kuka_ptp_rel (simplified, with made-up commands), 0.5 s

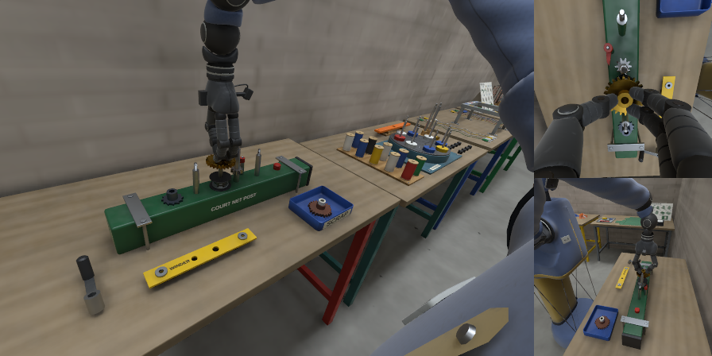R joints 130 29 -122 115 -66 27 -4, 681 -123 184, -1 -1 -100, -100 8 1, 15, tips 0 -19 176, 15 19 178, -15 17 177. Torso joints 561. Camera 152 163 472, 65 -56 -51, -60 -79 11

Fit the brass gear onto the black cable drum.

PTP_REL {A1 -0.95, A2 -0.02, A3 -0.14, A4 0.16, A5 0.35, A6 -1.05, A7 0.23}
GRIP(0.5)
SET_thumb({thumb_x 0.0, thumb_y -1.1, thumb_z 0.8})
